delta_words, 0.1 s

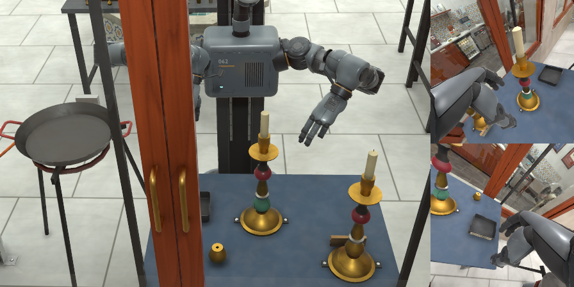R -107 1065 1480, 0 100 0, -34 0 -94, 55, tips 17 10 124, 27 82 125, 6 82 124, -13 40 66. L 263 968 1288, -23 96 17, 53 -3 85, 77, tips 17 1 124, 28 -92 125, 6 -92 125, -13 -40 67. Base. Camera 1314, -2 61 79, 100 3 0

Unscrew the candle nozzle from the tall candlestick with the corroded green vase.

R right 0 tipaway 0 open 5t500498499i500503500m500503500r500500501 L left 32 up 18 near 38 tipaway 2 cw 3 tipleft 4 close 17t500491501i500505500m500505499r500500498
